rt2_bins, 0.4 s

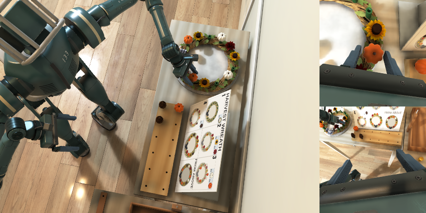R 357 -120 1126, 47 60 -65, 80 -59 3, 110. L 457 460 858, 54 18 -82, 34 -94 2, 56. Base. Camera 854 -151 2336, -26 25 -93, 73 69 -2

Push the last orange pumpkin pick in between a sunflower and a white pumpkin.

0 128 128 128 128 128 128 0 125 127 139 128 128 128 126 128 128 128
